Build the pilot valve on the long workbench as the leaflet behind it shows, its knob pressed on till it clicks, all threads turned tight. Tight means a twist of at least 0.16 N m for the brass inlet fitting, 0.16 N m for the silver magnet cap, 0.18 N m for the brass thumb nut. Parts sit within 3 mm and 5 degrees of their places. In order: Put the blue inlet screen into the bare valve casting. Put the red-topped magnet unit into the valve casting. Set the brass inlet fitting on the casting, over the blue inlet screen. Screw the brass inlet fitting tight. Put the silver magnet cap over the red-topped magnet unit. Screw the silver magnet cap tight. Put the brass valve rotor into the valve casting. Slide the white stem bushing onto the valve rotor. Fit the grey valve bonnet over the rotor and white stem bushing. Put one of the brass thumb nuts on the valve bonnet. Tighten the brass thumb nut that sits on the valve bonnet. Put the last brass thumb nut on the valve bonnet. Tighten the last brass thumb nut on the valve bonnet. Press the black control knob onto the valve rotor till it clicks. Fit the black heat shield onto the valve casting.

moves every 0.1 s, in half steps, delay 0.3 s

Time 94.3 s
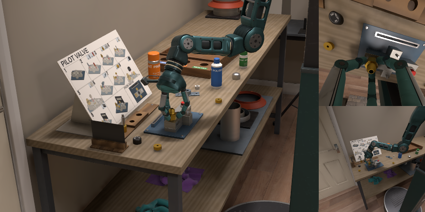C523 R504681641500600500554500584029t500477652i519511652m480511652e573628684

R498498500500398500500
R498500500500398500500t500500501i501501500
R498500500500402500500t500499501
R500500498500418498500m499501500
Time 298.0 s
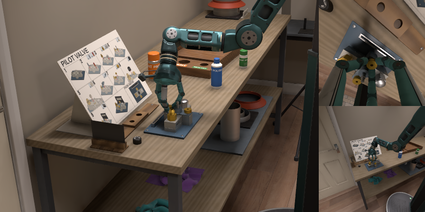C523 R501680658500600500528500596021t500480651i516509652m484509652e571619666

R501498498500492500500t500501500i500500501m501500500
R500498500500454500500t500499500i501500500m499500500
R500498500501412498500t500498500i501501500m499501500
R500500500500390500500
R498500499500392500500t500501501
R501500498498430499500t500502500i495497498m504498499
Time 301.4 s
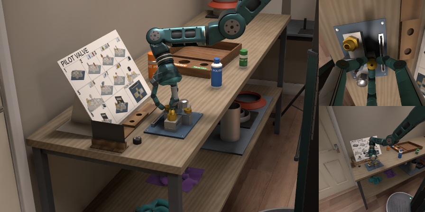C523 R501680658500600500451500587024t500479652i518510652m483510652e557609667

R500498500500610500500t500503499i494497498m506496498
R501498498499572502500t500501499i498499499m502499499
R501498498499522502500t500499500i501500500m499500500
R502500501500460500500
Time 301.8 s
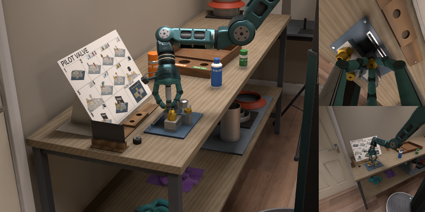C523 R501680658500600500506500600021t500480651i516509651m484509651e565616667

R500500500500414500500t500499500i500500499m499501499
R498500499500390500500m499500500
R498498499500392500500t500500501i501501501m500500501
R500498497500430500500t500501500i497499499m502499499
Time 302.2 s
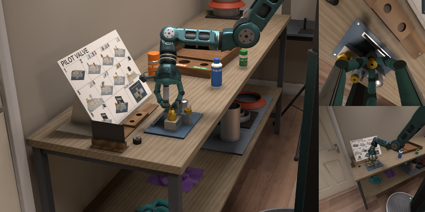C523 R501680658500600500508500600023t500479651i518510652m483510652e569618667

R501498498500480500500t500505498i492495497m507496497
R500500500500540500500t500508497i488493495m511494495
R502500501500588500500t500504499i494496498m507496498
R502498501500612500500t500504499i493496497m508496497
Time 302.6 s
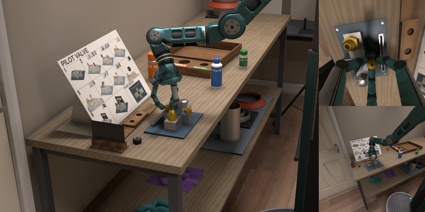C523 R501680658500600500451500587024t500479652i518510652m483510652e557610667

R502498501500610500500t500505498i492495496m509495496
R501500498499572502500t500507497i490494495m510494495
R501500498499530502500t500508496i489494494m511494494
Ri488493494m512493494
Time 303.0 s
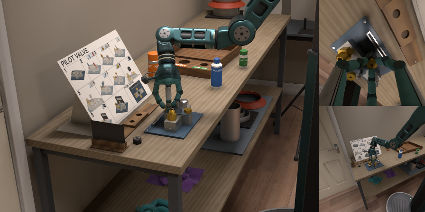C523 R501680658500600501506499600021t500481652i516509652m484509652e565616667

hold
Rt500505498i491495496m509495496
Rt500502500i497498499m503498499
R502498501500492500500t500499500i501500500m499500500
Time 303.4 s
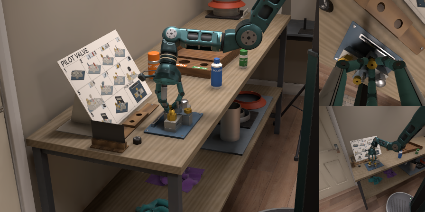C523 R501680658500600500528500596020t500481651i516509651m484509652e571619666

R502500501500454500500t500499500i501501500m499501500
R500500500500412500500t500499500m499501500
R499500502500388500500
R498498499500392500500t500500501i501500500
R500498497500430500500t500502499i496498498m504498498
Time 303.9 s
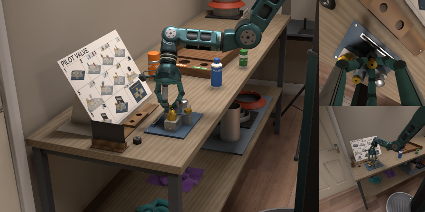C523 R501680658500600500517500599023t500480652i518510652m483510652e569618667

R501498498500480500500t500507498i491495496m509495496
R500500500500542500500t500508497i488493495m512493495
R500500500500588500500t500505498i492495497m509495496
R502498501500612500500
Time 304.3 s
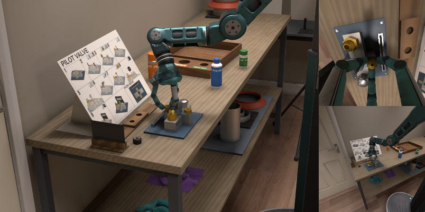C523 R501680658500600500451500587024t500480652i518510652m483510652e557610667

R502498501500608500500t500504498i494497497m507496497
R500500500500570500500t500502499i498499499m502499499
R500500500499522502500t500500499i500500499m499500500
R502500501500460500500t500499500i501500500m499501500
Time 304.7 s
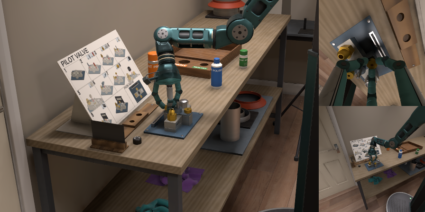C523 R501680658500600501497499600021t500481652i516509652m484509652e565616667

R502500501500412500500t500498500i501501500m498501500
R500500500500388500500
R498500499500392500500m501500500
R500498497498430499500t500504499i494497498m506496498
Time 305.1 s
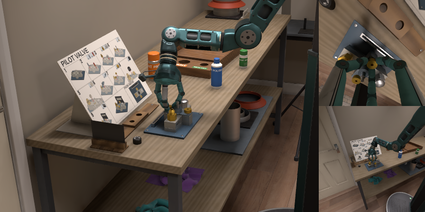C523 R501680658500600500517500599023t500480651i518510652m483510652e569618667

R500498497498480499500t500508497i489494495m512493495
R500498500500540500500t500508497i489494495m511494495
R500498500502588501500
R502498501500612500500t500504499i493496497m508495496
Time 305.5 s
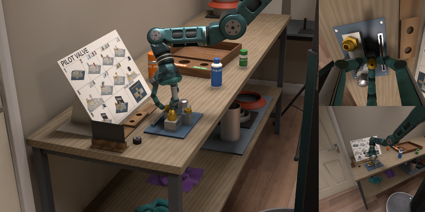C523 R501680658500600500451500587024t500479651i518510652m483510652e557609667

R500498500500610500500i494497498m507496497
R500498500499570502500t500501499i498499499m502499499
R500498500499522502500t500500499i500500499m499500500
R502500501500460500500t500499500i501500500m499501500
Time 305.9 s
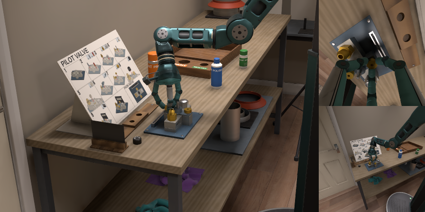C523 R501680658500600500497500600020t500481651i516509651m485509652e565616667

R500500500502412501500t500499500
R500500500500388500500
R498500499498392499500t500500501i499500501
R500498497498430499500t500501500i497498499m503498499
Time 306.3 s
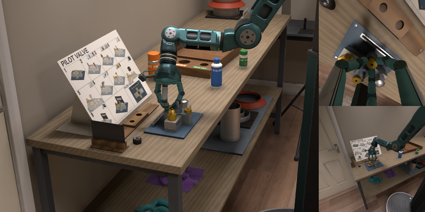C523 R501680658500600500517500599023t500480651i518510652m483510652e569618667

R501498498500478500500t500505498i492495496m508495496
R502500501502540501500t500508496i489494494m512493494
R502500501500588500500t500503499i494497497m507496497
R502498501500612500500t500504499i494496497m508496497
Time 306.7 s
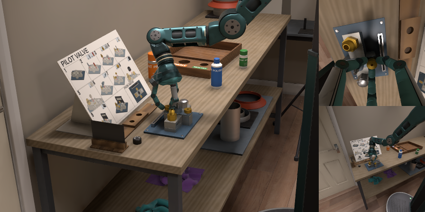C523 R501680658500600500451500587024t500479652i517510652m483510652e557609667

R500498500500610500500t500503499i495497498m506497498
R501498498499572502500t500502499i498499499m502499499
R501498498499522502500t500500499i500500499m499500500
R500500500500460500500t500499500i501500500
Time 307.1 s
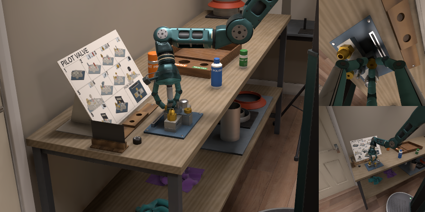C523 R501680658500600500496500600021t500480651i516509651m484509652e565616667

R500500500500414500500
R500498500500390500500
R498498499500392500500t500500501i501501501m499500500
R498498499498430499500i498499499m503498499
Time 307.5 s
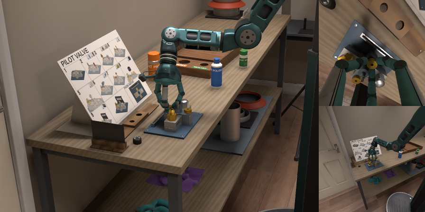C523 R501680658500600500516500599023t500480651i518510652m483510652e569618667

R501500498498480499500t500504498i492496496m508495496
R500500500500540500500t500507496i489493494m512493494
R500500500502586501500t500503498i494497498m507496497
R502498501500612500500t500503499i494496498m508495497
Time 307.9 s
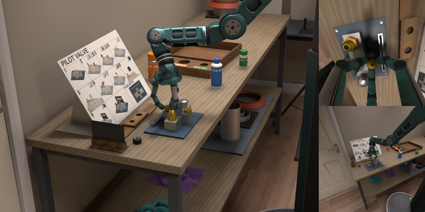C523 R501680658500600500451500587024t500479652i518511652m483510652e557609667

R503498500500610500500t500504499i493496497m509495496
R501498498499572502500t500506498i491495496m510494495
Rt500507497i489494494m511494494
R500498500500504500500t500507497i488493494m512493494
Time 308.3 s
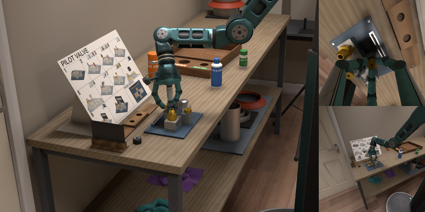C523 R501680658500600500497500600021t500480651i516509651m484509652e565616667

R500498500500500500500
Rt500503499i493496497m508496496
Ri495497498m506497497
Rt500501500i498499499m502499499
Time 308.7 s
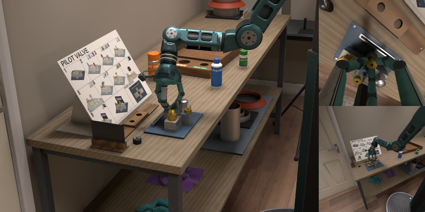C523 R501680658500600500528500596020t500481651i516509651m485509652e571619666

R500498500500492500500t500500499i500500499m499500500
R500500500500454500500t500499500i501500500
R500500500500412500500t500499500m499500500
R500500500500390500500t500499500
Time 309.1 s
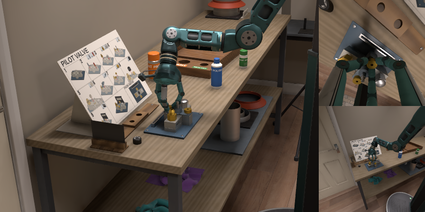C523 R501680658500600500528500596021t500481651i516510652m484509652e571619666

R500500500500392500500t500500501i500500501
R501500498501430498500t500501500i498499499m504498499
R501498498501478498500t500505498i492495496m509495496
R500498500500540500500t500508496i488493494m512493494
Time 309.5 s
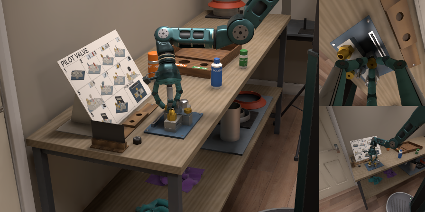C523 R501680658499600500488500599024t500479651i518510652m483510652e562614667

R500498500500588500500t500506498i492495497m509495496
R502498501500612500500i493496497
R503498500499610502500t500504499i494497498m507496497
R501498498499572502500t500501499i498499499m502499499
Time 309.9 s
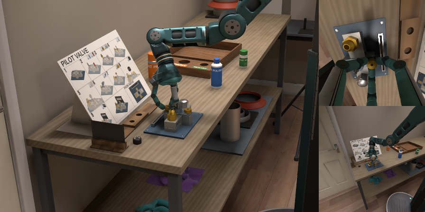C523 R501680658500600501459499591021t500481651i516509651m484509652e558611667

R501498498499522502500t500500499i500500499m499500500
R500500500500458500500t500499499i501500499m499501499
R500500500500412500500m499501500
R499500502500388500500
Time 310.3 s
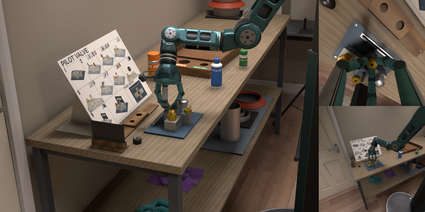C523 R501680658500600500526500597021t500481652i517510652m484509652e571619666

R500500500500392500500t500499502i500500501m499501501
R500498497500430500500t500498501i499500500m502499499
R501498498500480500500t500503499i494496498m507496497
R500498500500540500500t500509496i488493494m513492493
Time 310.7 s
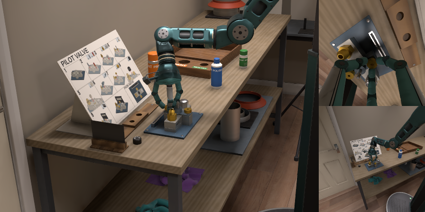C523 R501680658500600500488500599024t500480651i518510651m483510652e562613667

R502500501500588500500t500510496i488493494m514492493
R502498501500612500500t500506498i491495496m511494495
R503498500500610500500t500504498i493496496m509495496
R501498498499570502500t500501499i497499499m503498499
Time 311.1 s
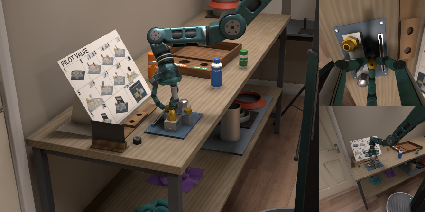C523 R501680658500600500459500591021t500481651i516509651m484509652e558611667

R501498498499522502500t500499500i501500500m499500500
R502500501500460500500m499501500
R500500500500414500500
R500500500500388500500
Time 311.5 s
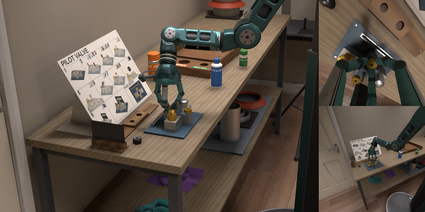C523 R501680658500600500526500597021t500481651i517510651m484509652e571619666

R498498499500392500500t500498501i501500500
R498498499498430499500t500501500i496497498m505497498
R501498498498480499500t500506498i490494496m510494495
R501500498500540500500t500509496i487493494m513492493
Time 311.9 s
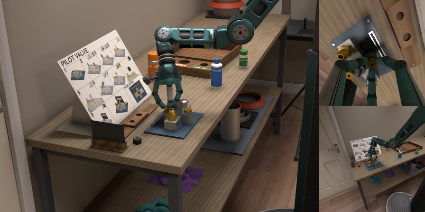C523 R501680658500600500478500598024t500480651i518510652m483510652e562614667

R501500498502588501500t500506498i491495496m510494495
R503498500500612500500t500506498i490494495m512493495
R503498500500610500500t500505498i492495496m509495496
R501498498500570500500t500502499i497498499m503498499
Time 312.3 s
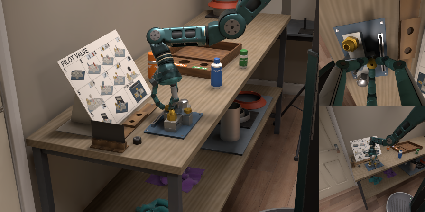C523 R501680658500600500459500591020t500481651i516509651m484509651e558611667

R501500498499522502500t500500499i500500499m499501500
R500500500500460500500t500499500i501500500
R500500500500414500500
R500500500500388500500
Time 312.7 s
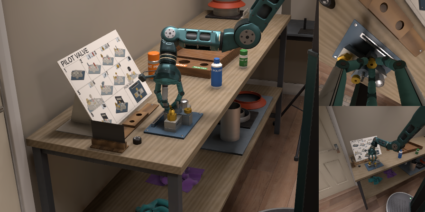C523 R501680658500600500526500597021t500481651i517510651m485509652e571619666

R498500499500392500500t500497501i499500501m499500501
R498498499500428500500t500501500i497498499m504498499
R501498498498478499500t500505498i492495496m509495496
R500498500500542500500t500510496i488493493m514492493
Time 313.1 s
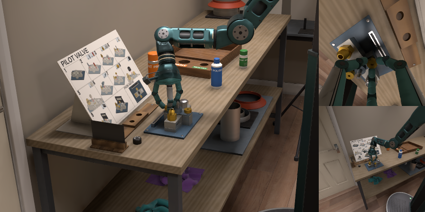C523 R501680658500600500479500598024t500480651i518510652m483510652e562614667

R500498500500588500500
R503498500500612500500
R501498498500608500500
R501498498499572502500
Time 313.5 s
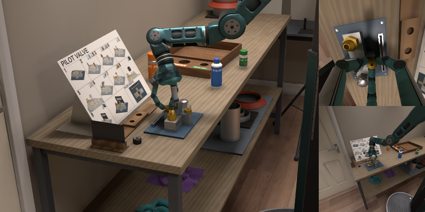C523 R501680658500600500459500591021t500481651i516509651m484509652e558611667

hold
hold
hold
Rt500503499i494497498m506497497
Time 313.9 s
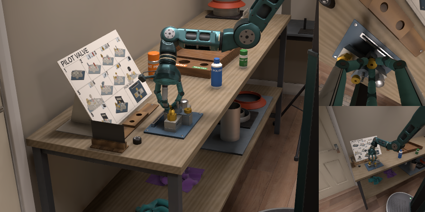C523 R501680658501600500526500597020t500481651i516509651m485509652e571619666

R501498498500492500500t500499500i500500501m501500500
R500498500500454500500i501500500m499500500
R500498500500414500500t500499500i501500499
R500500500500390500500i500500499
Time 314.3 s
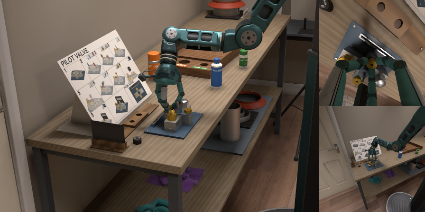C523 R501680658500600500528500596020t500481651i517510651m485509652e571619666

R498500499500392500500t500499501i499499500m502499499
R498498499500428500500t500503499i494496498m507496497
R501498498500478500500t500507497i488493495m512493494
R501500498501540498500t500508496i487493494m514492493
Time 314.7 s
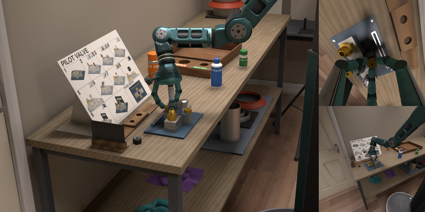C523 R501680658500600500469500595024t500479651i518511651m483510652e562614667

R500500500501588498500t500507497
R501498498500612500500
R501498498499610502500t500505498i492495496m510494495
R501498498499572502500t500502500i497498499m503498499
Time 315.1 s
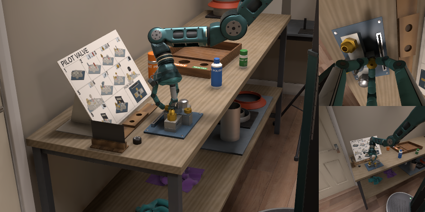C523 R501680658500600500467500594020t500481650i516509651m485509652e558611667

R501498498499522502500t500499500i501500500m499500500
R501500498500458500500m499501500
R500500500500412500500
R500500500500388500500
